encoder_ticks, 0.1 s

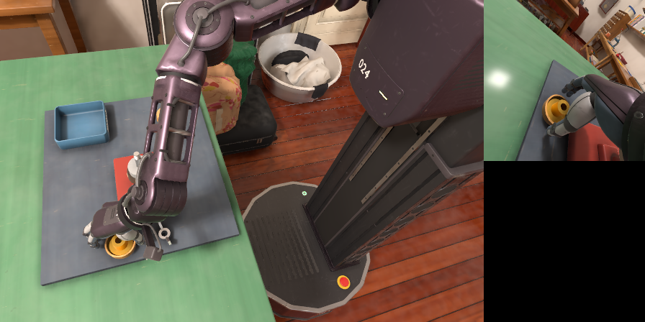R joints 78 -1 -117 64 48 -63 104, 580 54 37, 0 0 -100, 97 -26 0, 67, tips 12 -1 105, 20 79 106, 6 80 106, -8 34 52, -18 33 47. Torso joints 671. Base. Camera 473 302 653, -24 -50 -83, -95 28 10
2933,2039,714,2775,2594,1336,3228,67,12,-1,105,20,79,106,6,80,106,-8,34,52,-18,33,47,671,0,0,2048

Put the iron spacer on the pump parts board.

2990,2069,739,2855,2622,1289,3223,67,12,-1,105,20,79,106,6,80,106,-8,34,53,-18,33,47,672,0,0,2048
